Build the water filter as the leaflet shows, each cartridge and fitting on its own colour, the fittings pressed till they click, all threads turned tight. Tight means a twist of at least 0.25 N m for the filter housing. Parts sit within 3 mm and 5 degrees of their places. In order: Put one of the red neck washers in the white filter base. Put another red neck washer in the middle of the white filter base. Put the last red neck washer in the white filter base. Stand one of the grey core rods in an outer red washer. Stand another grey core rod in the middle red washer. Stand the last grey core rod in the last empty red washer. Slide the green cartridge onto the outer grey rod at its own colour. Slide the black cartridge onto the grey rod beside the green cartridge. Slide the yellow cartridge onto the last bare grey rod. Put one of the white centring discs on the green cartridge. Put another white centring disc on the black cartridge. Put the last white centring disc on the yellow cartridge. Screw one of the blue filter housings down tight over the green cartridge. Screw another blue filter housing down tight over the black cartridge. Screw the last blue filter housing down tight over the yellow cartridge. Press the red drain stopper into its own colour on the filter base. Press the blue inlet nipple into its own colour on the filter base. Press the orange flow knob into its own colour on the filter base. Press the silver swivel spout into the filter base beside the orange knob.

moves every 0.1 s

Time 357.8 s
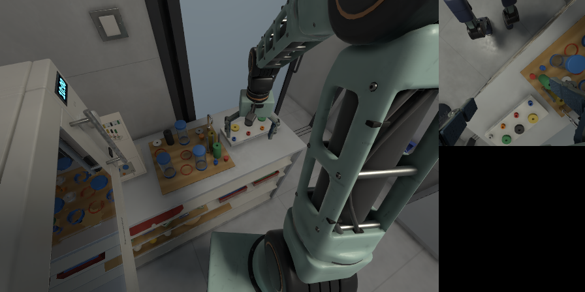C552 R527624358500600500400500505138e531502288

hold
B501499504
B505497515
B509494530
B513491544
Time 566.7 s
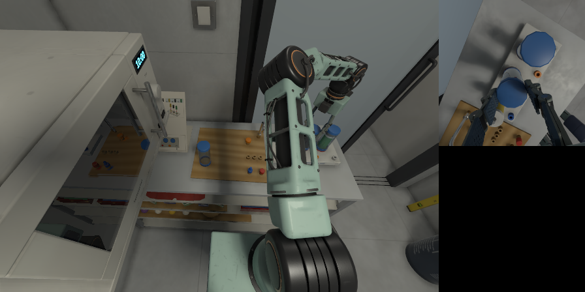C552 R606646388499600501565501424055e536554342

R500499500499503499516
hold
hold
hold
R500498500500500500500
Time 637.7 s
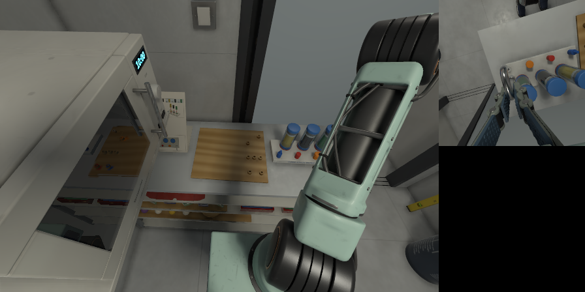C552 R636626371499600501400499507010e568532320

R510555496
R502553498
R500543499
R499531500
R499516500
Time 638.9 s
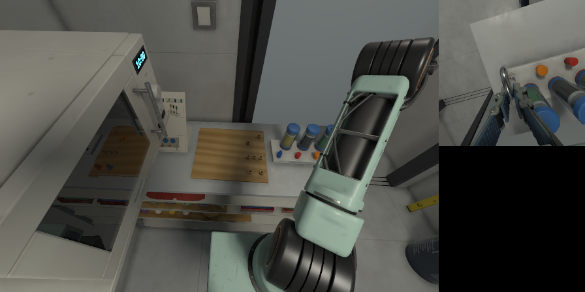C552 R638649370500600501400500507010e574541325

R500505500
R500508500
R500510500
R500510500
R500506500
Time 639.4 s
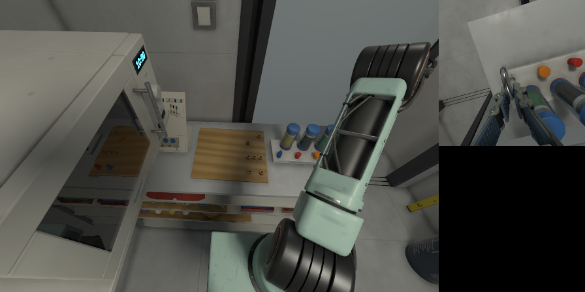C552 R638653370500600501400500507010e574543325

hold
hold
R500505500e499505504
R500509500
R500512500
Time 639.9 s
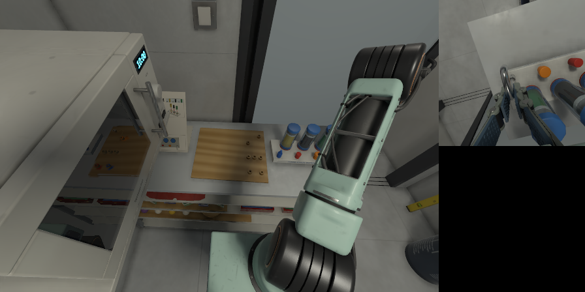C552 R639653370500600501400500507010e575544327

R500515500
hold
R500514500
R500510500
R500505500
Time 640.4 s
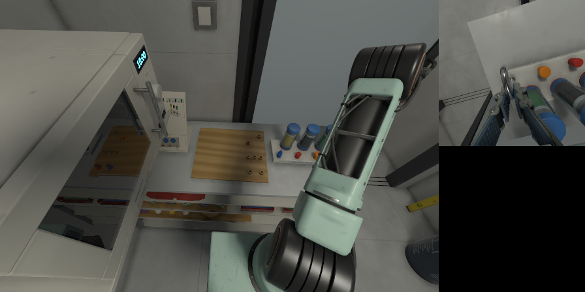C552 R638653370500600502400500507010e574544326

R500504500
hold
hold
R500501500
R500499500
R500498500
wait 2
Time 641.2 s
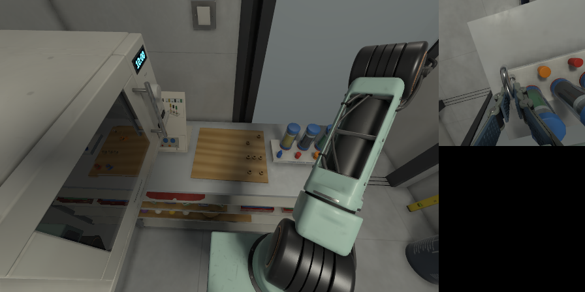C552 R638653370500600502400500507010e574543326

R500498500499500500526
hold
hold
hold
hold
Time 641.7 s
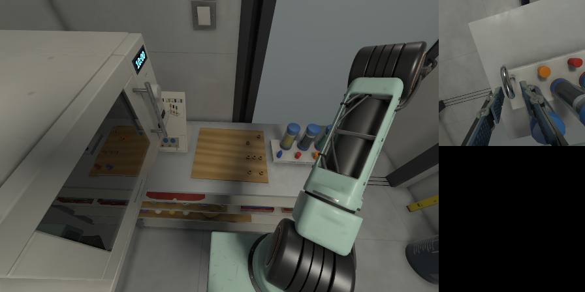C552 R638653370500600501400500507037e574543326

hold
R500494500
R500483501
R500469500
R499457499
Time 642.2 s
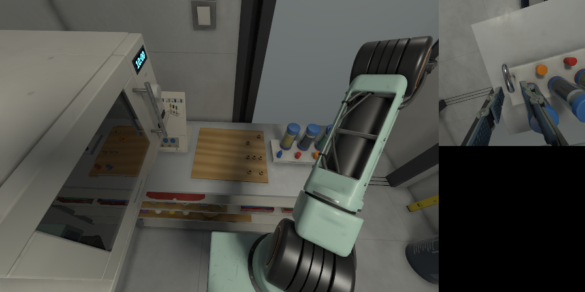C552 R638645370500600501400500507037e572540324

R495450495
R489450488
R481458479
R473476470
R472490469
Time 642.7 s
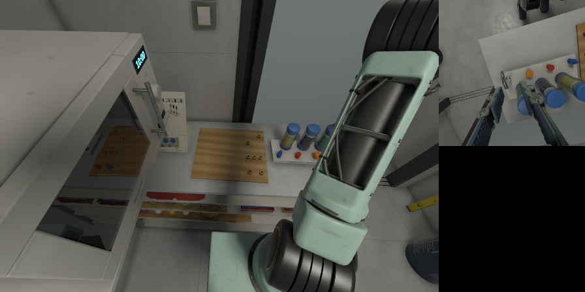C552 R630623361501600501400501507037e563522314

R477497475e481479484
R485499483e487488491
R493501493
hold
hold
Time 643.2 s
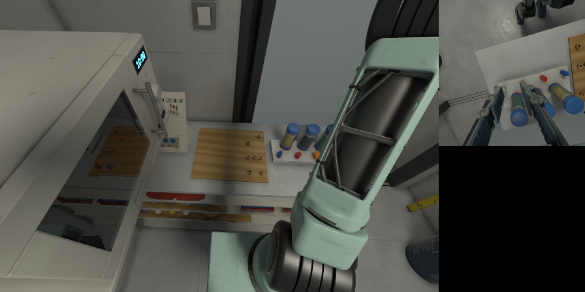C552 R622622353500600501400500506037e557516309

hold
hold
hold
hold
hold
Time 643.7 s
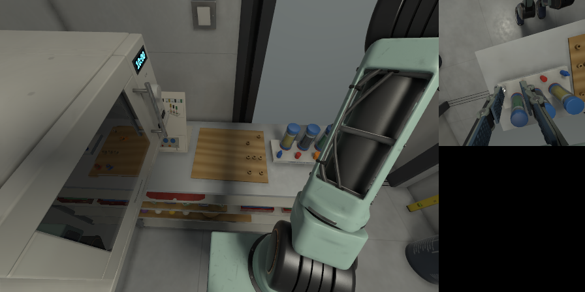C552 R623622353500600501400500506037e557516309

hold
hold
hold
hold
hold
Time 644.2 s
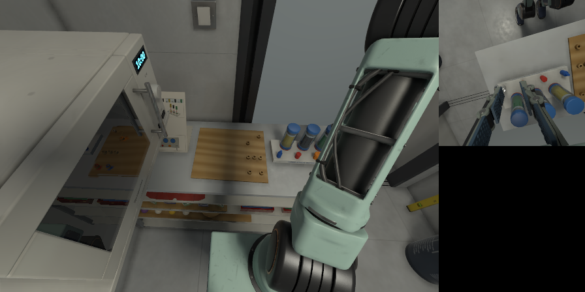C552 R623622353500600501400500506037e557517309

done
